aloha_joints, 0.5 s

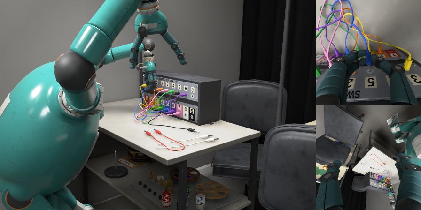R joints 107 129 -28 102 139 -115 -116, 280 -402 392, 25 25 -94, -83 55 -7, 126, tips 0 -75 146, 12 74 147, -12 74 147. L joints 92 92 -45 87 95 -103 -60, 522 456 156, 4 2 -100, -19 98 1, 7, tips 0 13 145, 12 -12 146, -12 -11 146. Torso joints 365. Base. Camera -26 -1320 490, 31 92 -23, 95 -32 0
[1.599, 1.614, -0.788, 1.511, 1.665, -1.796, -1.042, 0.06, 0.000, 0.013, 0.145, 0.012, -0.012, 0.146, -0.012, -0.011, 0.146, 1.867, 2.246, -0.486, 1.785, 2.431, -2.010, -2.032, 1.00, 0.000, -0.075, 0.146, 0.012, 0.074, 0.147, -0.012, 0.074, 0.147, 0.365, 0.000, 0.000, 0.000]

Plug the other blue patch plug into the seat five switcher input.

[1.610, 1.594, -0.791, 1.480, 1.648, -1.803, -1.057, 0.00, 0.000, -0.009, 0.134, 0.012, 0.004, 0.139, -0.012, 0.008, 0.137, 1.866, 2.246, -0.486, 1.785, 2.431, -2.010, -2.032, 1.00, 0.000, -0.075, 0.146, 0.012, 0.074, 0.147, -0.012, 0.074, 0.147, 0.365, 0.000, 0.000, 0.000]
